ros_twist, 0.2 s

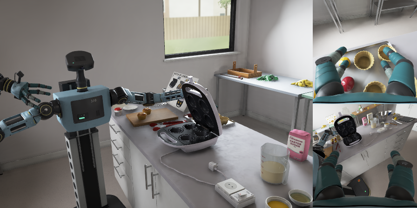R 318 -268 406, 45 79 -41, 79 -57 -22, 112, tips 19 -66 131, 19 66 131, -19 66 131, -19 -66 131. L 317 867 105, 38 74 -56, 89 -46 0, 81, tips 19 49 131, 19 -49 131, -19 -49 131, -19 49 131. Base. Camera 1547 -449 700, -79 53 -30, 56 82 -5

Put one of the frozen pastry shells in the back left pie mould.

right_twist: {linear: {x: 0.000, y: 0.000, z: 0.000}, angular: {x: 0.00, y: 0.00, z: 0.00}}
right_gripper: {position: 0.112}
right_thumb: {thumb_x: 0.000, thumb_y: 0.000, thumb_z: 0.000}
right_index: {index_x: 0.000, index_y: 0.000, index_z: 0.000}
right_middle: {middle_x: 0.000, middle_y: 0.000, middle_z: 0.000}
right_ring: {ring_x: 0.000, ring_y: 0.000, ring_z: 0.000}
left_twist: {linear: {x: -0.004, y: -0.002, z: 0.000}, angular: {x: 0.00, y: 0.00, z: 0.00}}
left_gripper: {position: 0.081}
left_thumb: {thumb_x: 0.000, thumb_y: 0.000, thumb_z: 0.000}
left_index: {index_x: 0.000, index_y: 0.000, index_z: 0.000}
left_middle: {middle_x: 0.000, middle_y: 0.000, middle_z: 0.000}
left_ring: {ring_x: 0.000, ring_y: 0.000, ring_z: 0.000}
cmd_vel: {linear: {x: 0.000, y: 0.000}, angular: {z: 0.00}}
